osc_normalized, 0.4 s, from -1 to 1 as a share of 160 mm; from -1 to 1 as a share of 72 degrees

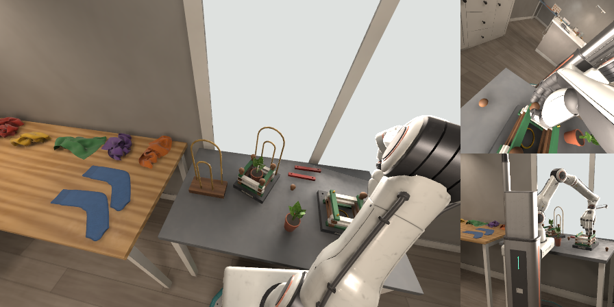R 363 -360 144, -1 0 -100, -99 15 0, 16, tips 19 50 176, 34 85 177, 9 90 178, -14 57 88, -30 57 79. Base. Camera 23 158 792, 71 3 -70, 4 -100 0

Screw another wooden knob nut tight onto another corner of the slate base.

[-0.005, -0.007, 0.002, 0.001, 0.004, -0.218, 1.00, 0.008, 0.030, -0.011, 0.003, -0.015, -0.001, -0.002, -0.013, -0.005, -0.005, 0.008, -0.030, -0.003, 0.006, -0.017, 0.000, 0.000, 0.000]
